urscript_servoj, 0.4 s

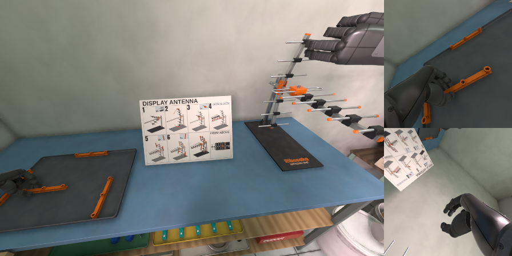R joints 75 35 -3 102 83 -74 -95, 556 -226 479, 97 22 0, -22 97 0, 24, tips 15 28 124, 24 66 125, 6 66 125, -10 40 66, -22 39 59. L joints 73 105 -90 78 125 -35 -25, 341 691 19, 6 -12 -99, -96 -29 -2, 8, tips 15 -36 124, 24 -59 125, 7 -59 125, -10 -40 65, -22 -39 59. Torso joints 214. Base. Head 9 29. Camera 143 15 517, 80 13 -58, 15 -99 -2
servoj([1.3051, 0.6054, -0.0463, 1.7791, 1.4528, -1.2956, -1.6500]) # right
rq_move(192) # right
set_thumb([0.015, 0.028, 0.124]) # right
set_index([0.024, 0.066, 0.125]) # right
set_middle([0.006, 0.066, 0.125]) # right
set_ring([-0.010, 0.040, 0.066]) # right
set_little([-0.022, 0.039, 0.059]) # right
servoj([1.2798, 1.8288, -1.5706, 1.3654, 2.1810, -0.6076, -0.4350]) # left
rq_move(233) # left
set_thumb([0.015, -0.036, 0.124]) # left
set_index([0.024, -0.059, 0.125]) # left
set_middle([0.007, -0.059, 0.125]) # left
set_ring([-0.010, -0.040, 0.065]) # left
set_little([-0.022, -0.039, 0.059]) # left
set_torso([0.214])
set_base([0.000, 0.000, 0.0000])
set_head([0.1512, 0.4996])

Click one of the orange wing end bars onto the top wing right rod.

servoj([1.2919, 0.5432, -0.1027, 1.9090, 1.3496, -1.2550, -1.3733]) # right
rq_move(182) # right
set_thumb([0.015, 0.026, 0.124]) # right
set_index([0.024, 0.068, 0.125]) # right
set_middle([0.006, 0.068, 0.125]) # right
set_ring([-0.010, 0.040, 0.065]) # right
set_little([-0.021, 0.039, 0.059]) # right
servoj([1.3067, 1.8789, -1.4086, 1.4071, 2.0633, -0.7845, -0.3010]) # left
rq_move(255) # left
set_thumb([0.017, -0.052, 0.119]) # left
set_index([0.022, -0.051, 0.122]) # left
set_middle([0.005, -0.051, 0.122]) # left
set_ring([-0.010, -0.040, 0.061]) # left
set_little([-0.020, -0.040, 0.055]) # left
set_head([0.1494, 0.4977])
